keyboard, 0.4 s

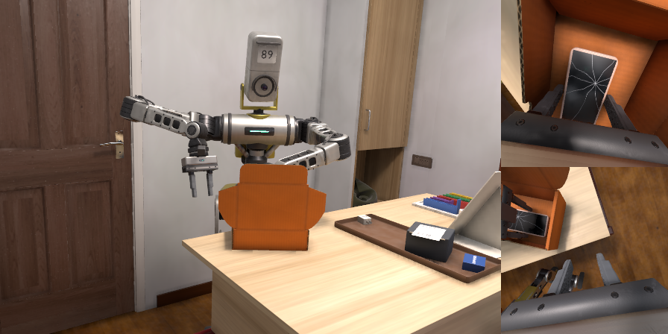R -146 370 1336, 14 95 -28, -89 0 -46, 45. L 74 492 1283, 0 100 0, 4 0 -100, 77. Base. Camera 507, 1 20 98, 100 -4 0

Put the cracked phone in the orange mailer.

L> r11 z7
